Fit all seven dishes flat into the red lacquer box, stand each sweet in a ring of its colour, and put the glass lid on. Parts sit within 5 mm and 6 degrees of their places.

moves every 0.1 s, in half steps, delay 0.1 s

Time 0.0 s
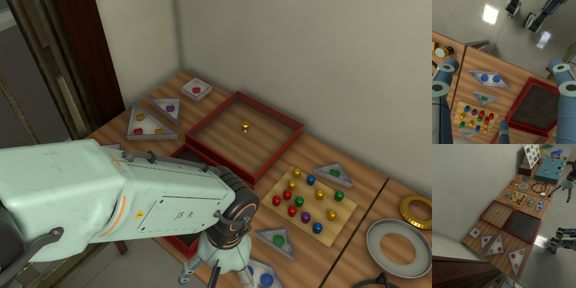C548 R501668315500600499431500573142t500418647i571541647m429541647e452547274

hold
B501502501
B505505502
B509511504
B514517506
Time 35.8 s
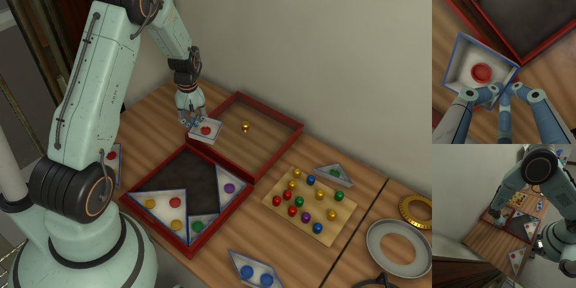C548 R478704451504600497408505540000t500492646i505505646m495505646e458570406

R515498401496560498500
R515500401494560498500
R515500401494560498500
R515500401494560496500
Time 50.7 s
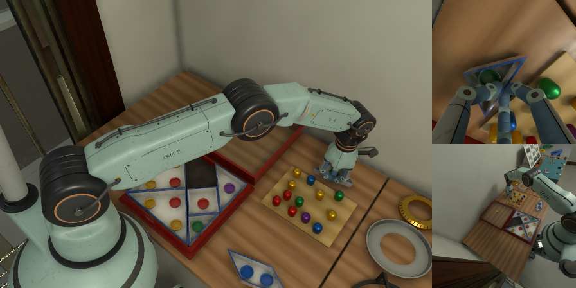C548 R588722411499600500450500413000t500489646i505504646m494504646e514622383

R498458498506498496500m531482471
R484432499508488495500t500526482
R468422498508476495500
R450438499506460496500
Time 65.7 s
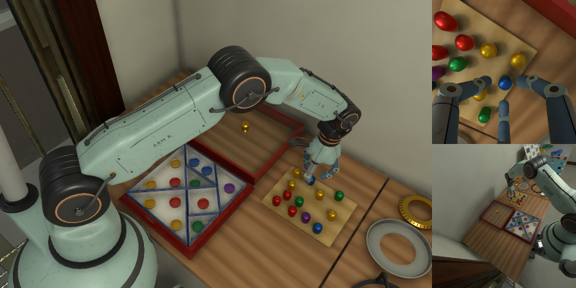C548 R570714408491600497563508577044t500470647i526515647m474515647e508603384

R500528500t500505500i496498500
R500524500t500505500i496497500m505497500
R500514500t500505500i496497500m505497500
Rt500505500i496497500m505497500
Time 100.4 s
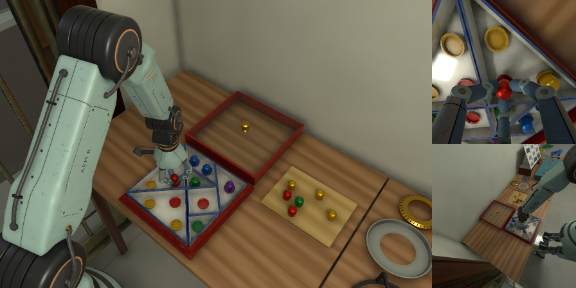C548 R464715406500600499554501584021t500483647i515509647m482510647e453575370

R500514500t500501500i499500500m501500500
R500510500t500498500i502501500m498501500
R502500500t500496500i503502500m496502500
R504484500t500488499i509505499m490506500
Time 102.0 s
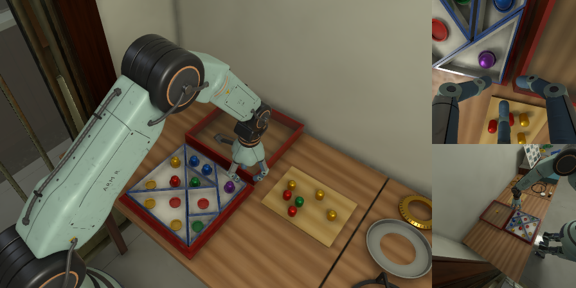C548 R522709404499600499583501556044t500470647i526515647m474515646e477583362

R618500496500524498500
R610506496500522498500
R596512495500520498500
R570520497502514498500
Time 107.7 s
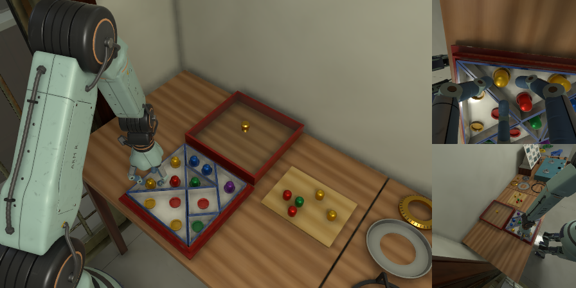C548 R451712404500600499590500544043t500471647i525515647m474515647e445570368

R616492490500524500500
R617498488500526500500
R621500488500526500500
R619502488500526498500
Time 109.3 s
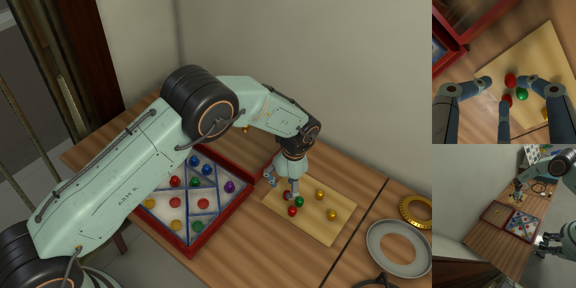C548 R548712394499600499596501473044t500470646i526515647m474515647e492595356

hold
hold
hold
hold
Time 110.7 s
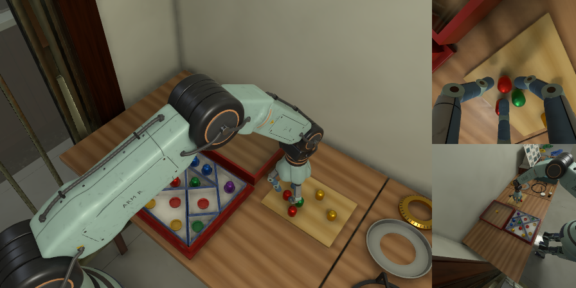C548 R550718394499600499596500472036t500474646i522513647m477514647e494600357

R500514500t500505500i495497500m504497500
R500504500t500505500i495497500m504498500
Rt500505500i495497500m505498500
Rt500505500i495497500m504498500
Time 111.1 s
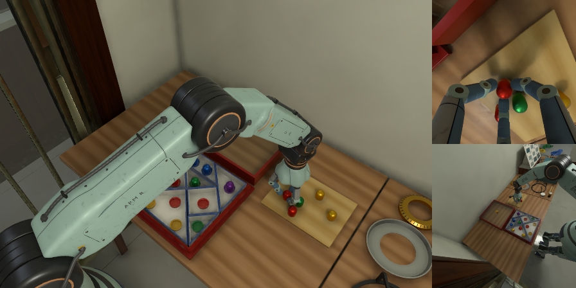C548 R550720394499600499596500472025t500480646i517510647m481511647e494602358

Rt500501500i498499499m501500500
R500498500t500503498i494497496m505497497
R500482500t500505497i492495495m508495496
R494462500
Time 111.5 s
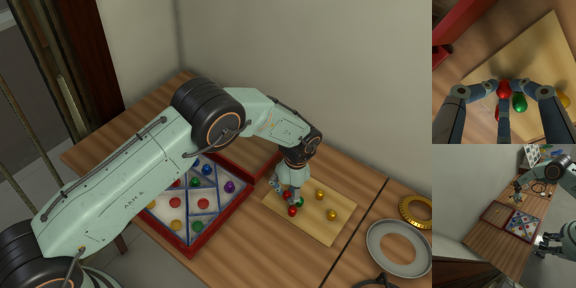C548 R550720394499600499596500472022t500482647i516509647m482510647e494601358

R466448498500498500500i493496497m507497497
R433448495500494500500
R407462492500492500500
R389482492500490500500m506496497
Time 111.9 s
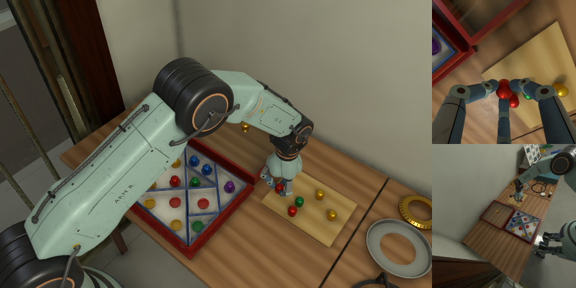C548 R540709394500600500597500474021t500482646i515509646m483510646e489591356

R381494492498490500500
R379498492498490502500
R379500492500490502500
R379500490500490502500
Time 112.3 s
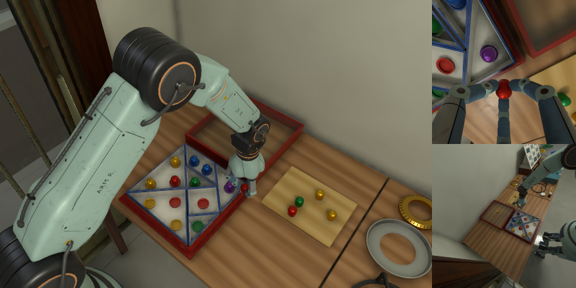C548 R514708392500600499598500482021t500482646i515509646m482510646e476577356

R379500490500490502500
R381500492500490502500
R379502492500490502500
R385504492498490502500
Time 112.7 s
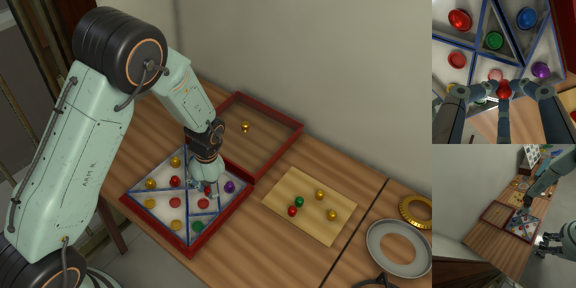C548 R488708390500600500599500490021t500482646i515509646m482510646e465569357

R397512493498492502500
R417524494500494500500
R448532496500496500500
R476534498500498502500
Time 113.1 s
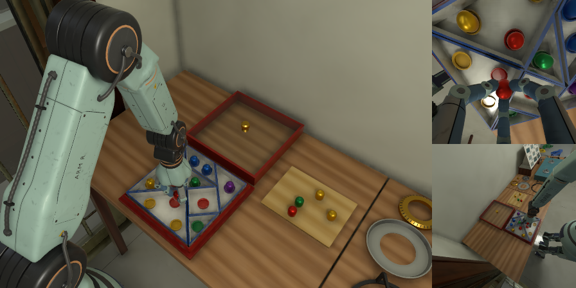C548 R467711388501600499600499495021t500482646i515509646m482510646e455567360

R492522501
hold
hold
hold
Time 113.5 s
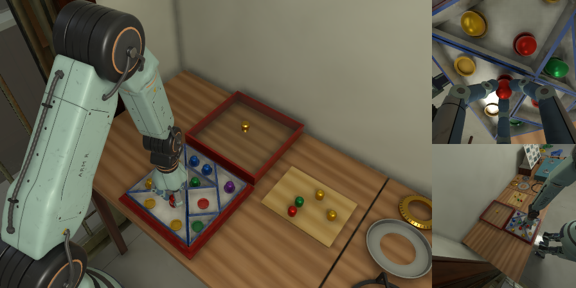C548 R465715388500600499600500496021t500482646i515509646m482510646e455570363

R502510502t500502499i497498499m503498499
R504518502t500501500i499500500m501500500
R502514502t500498500i502501500m498501500
R502500500t500496500i504502500m496502500
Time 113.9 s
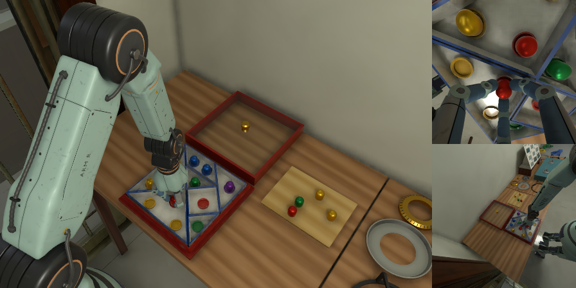C548 R466717389500600499600500496023t500481647i516509647m482510647e456571364

R506480500t500489500i510506500m491505500
R518464499500504500500
R554462494500514500500m496503500
R592470492500524500500
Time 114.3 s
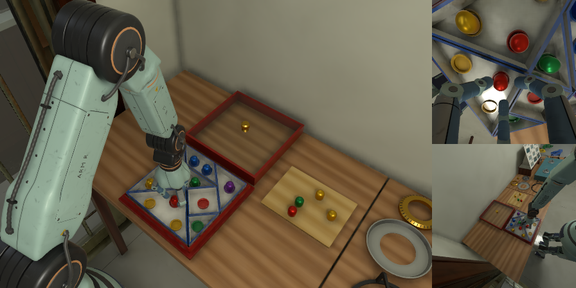C548 R469712389500600499600500493042t500471647i524514647m474514647e456569362

R617484488500530500500
R627494487500532500500
R628500489498532500500
R630502489498534498500
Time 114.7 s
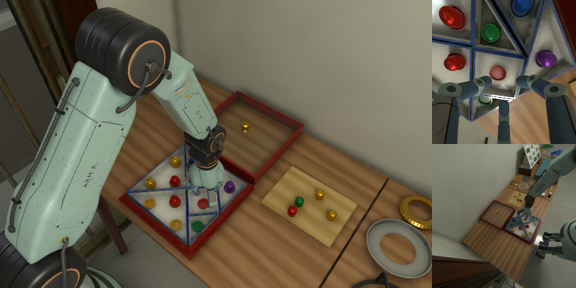C548 R494709386499600500596501471044t500470647i526515647m474515647e466569356

R629500487500534498500
R631500487500534498500
R627500487500532498500
R628502489500532498500
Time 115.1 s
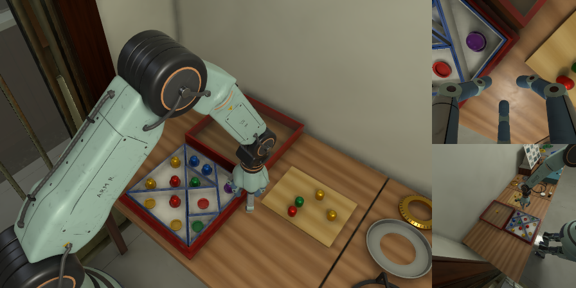C548 R523709383499600499585501448044t500470647i526515647m474515647e479576353

R622504490500532498500
R612508490500530498500
R580518492500520498500
R548526495500512498500
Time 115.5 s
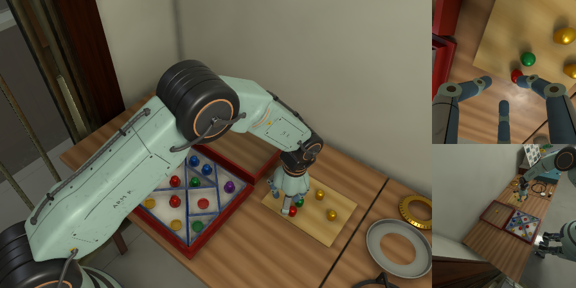C548 R548711381499600499571500430044t500470647i526515647m474515647e491588350

R520518499
hold
hold
hold
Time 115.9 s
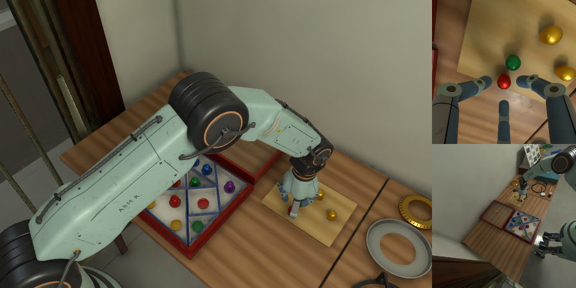C548 R552714381499600499569500428044t500470647i526515647m474515647e495593350

R498514502t500505500i495497500m504497500
R498526502500502500500
R498530500t500505500i495497500m504498500
R500524500t500505500i495497500m505498500
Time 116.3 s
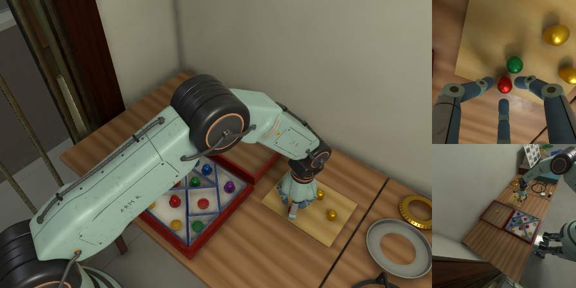C548 R552718381499600499568500427036t500474647i522513647m477513647e495595351

R500512500t500505500i495497500m505498500
R500504500t500505500i495497500m505497500
Rt500505500i495497500m505497500
Rt500505500i495497500m505497500
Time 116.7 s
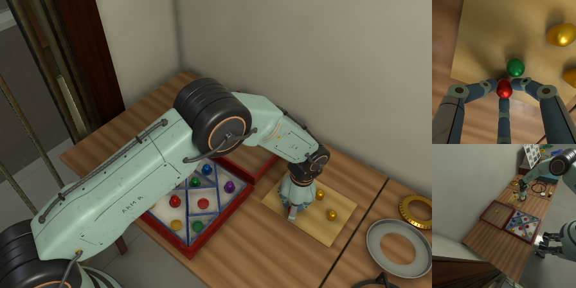C548 R552720381499600499568500427025t500480647i517510647m482511647e496597351

Rt500501500i498499499m501499499
R500498500t500503498i494497497m505497497
R498480500t500505497i491495495m508495495
R490458501i492495496m508496496
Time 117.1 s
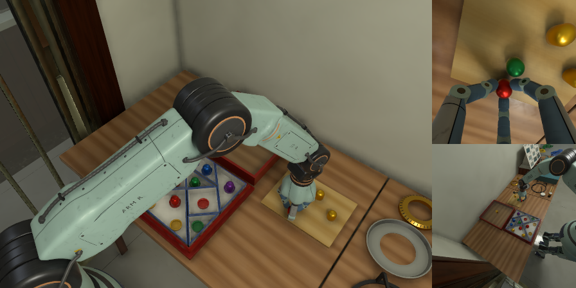C548 R552719381499600499568500427022t500481647i516509647m483510647e496597351

R458446505500498500500
R422448507500494500500
R393466511500494500500
R379486512500494500500
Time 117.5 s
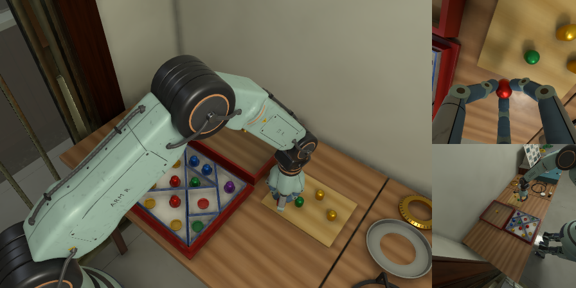C548 R540709382500600500570500429021t500482646i516509647m483509646e489586350

R371498513500492502500
R371500513500492502500
R371500513498494502500
R371502513498494500500
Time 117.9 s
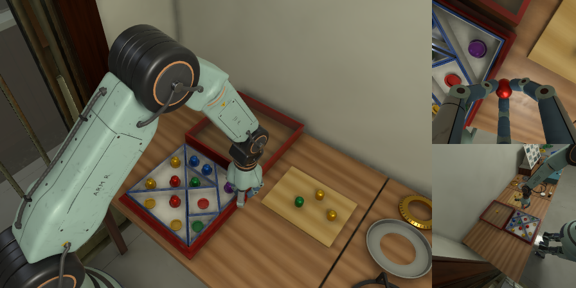C548 R512708385500600500574500433021t500482646i516509647m483509646e476574353

R387512512500494500500
R405522511500494502500
R438532506
R470536504
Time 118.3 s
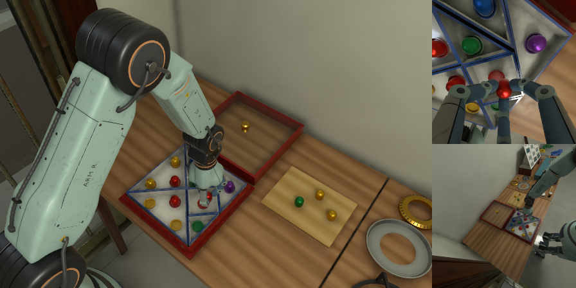C548 R489711387501600499577499436021t500482646i516509647m483509646e466570357

R490524501
hold
R500500500
hold
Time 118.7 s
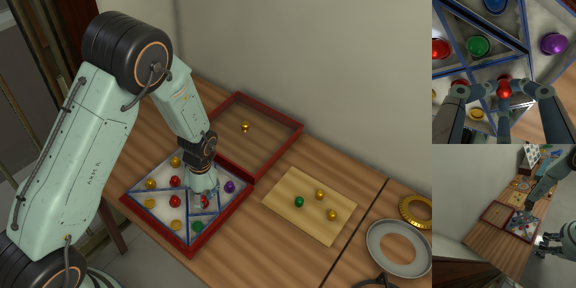C548 R487715387500600499577499436021t500482646i516509647m483509646e466572360

hold
hold
R500510500t500503499i496498498m503498499
R502518500t500499500i499500500m501500500
Rt500498500i502501500m498501500
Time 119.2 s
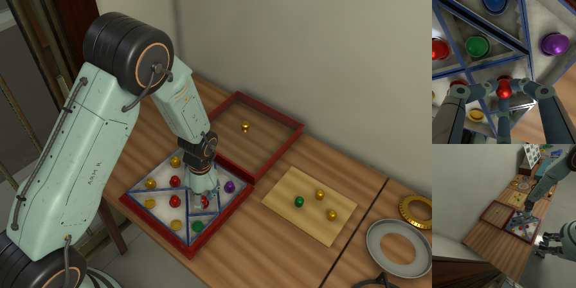C548 R487717387500600499577500436022t500481646i516509647m483510646e466573360

R502500500t500496500i504502500m496502500
R504480502t500490500i510506500m491505500
R516464501m492505500
R554462500500500502500i506504500m495503500
